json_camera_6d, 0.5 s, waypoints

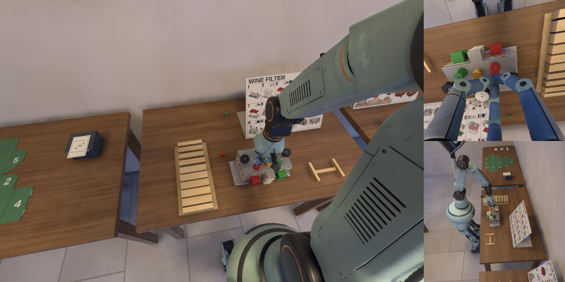R 181 65 637, 1 56 83, -87 -41 28, 3, tips 0 -8 145, 9 1 145, -10 7 146. Base. Head -10 56. Camera 754, 0 -56 -83
{"arm": {"position": [0.181, 0.065, 0.637], "rotation": [-0.497, 0.724, -0.478, -0.868, -0.408, 0.285], "gripper": 0.003, "thumb": [0.000, -0.008, 0.145], "index": [0.009, 0.001, 0.145], "middle": [-0.010, 0.007, 0.146]}, "base": [0.000, 0.000, 0.000], "head": [-0.175, 0.979]}

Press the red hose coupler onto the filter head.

{"arm": {"position": [0.177, 0.067, 0.644], "rotation": [-0.496, 0.723, -0.480, -0.868, -0.411, 0.279], "gripper": 0.000, "thumb": [0.000, 0.003, 0.139], "index": [-0.010, 0.001, 0.136], "middle": [0.007, -0.006, 0.134]}, "base": [0.000, 0.000, 0.000], "head": [-0.175, 0.979]}
